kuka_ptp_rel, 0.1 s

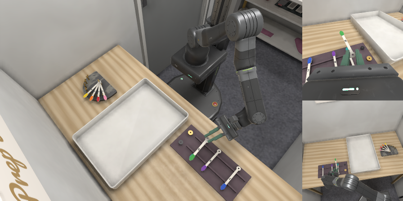R joints -62 50 73 111 -70 112, 474 418 942, 82 -32 -47, -32 -94 9, 18. Torso joints 441. Base. Camera 834 493 1864, -29 -39 -87, -73 68 -7

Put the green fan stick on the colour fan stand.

PTP_REL {A1 1.50, A2 -1.43, A3 3.48, A4 -2.30, A5 1.87, A6 0.86}
GRIP(0.0)
